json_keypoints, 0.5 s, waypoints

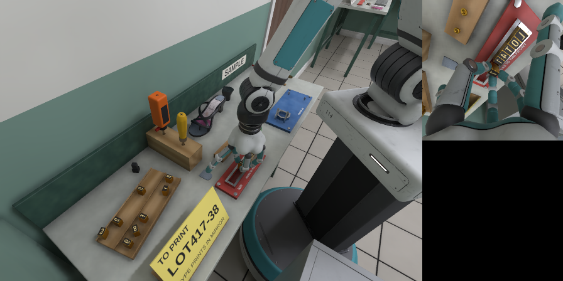R 407 -50 856, 0 0 -100, -39 92 0, 17, tips 0 -17 147, 106 -34 135, 11 14 147, -9 12 147, -104 -34 136. Base. Camera 619 338 1379, -19 -68 -71, -97 23 4
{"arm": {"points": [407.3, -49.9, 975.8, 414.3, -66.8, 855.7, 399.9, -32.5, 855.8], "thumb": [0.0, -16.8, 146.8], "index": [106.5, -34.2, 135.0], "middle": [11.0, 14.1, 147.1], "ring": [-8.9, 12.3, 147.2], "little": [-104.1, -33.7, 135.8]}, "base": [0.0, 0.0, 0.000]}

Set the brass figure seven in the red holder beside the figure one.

{"arm": {"points": [403.5, -52.8, 975.6, 407.6, -63.0, 855.6, 398.3, -42.4, 855.7], "thumb": [0.0, -14.0, 145.5], "index": [108.3, -34.7, 133.5], "middle": [8.7, 10.4, 145.1], "ring": [-8.3, 11.1, 146.2], "little": [-104.2, -33.8, 135.7]}, "base": [0.1, -0.2, 0.000]}
